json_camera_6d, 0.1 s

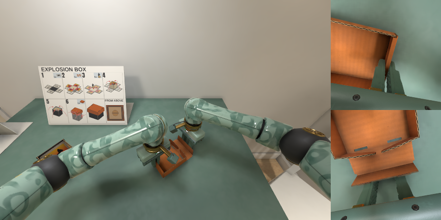R 98 157 599, -6 77 63, -57 -55 62, 30. L -40 210 519, 0 76 65, -81 38 -45, 6. Base. Camera 1326, 0 -75 -66
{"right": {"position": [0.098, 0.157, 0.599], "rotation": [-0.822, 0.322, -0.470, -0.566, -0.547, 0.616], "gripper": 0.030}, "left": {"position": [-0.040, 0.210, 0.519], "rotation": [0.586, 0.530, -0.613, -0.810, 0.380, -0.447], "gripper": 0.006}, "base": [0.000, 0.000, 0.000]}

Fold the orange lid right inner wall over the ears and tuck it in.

{"right": {"position": [0.091, 0.159, 0.593], "rotation": [-0.820, 0.297, -0.490, -0.566, -0.547, 0.617], "gripper": 0.030}, "left": {"position": [-0.039, 0.210, 0.519], "rotation": [0.587, 0.529, -0.613, -0.810, 0.384, -0.444], "gripper": 0.000}, "base": [0.000, 0.000, 0.001]}
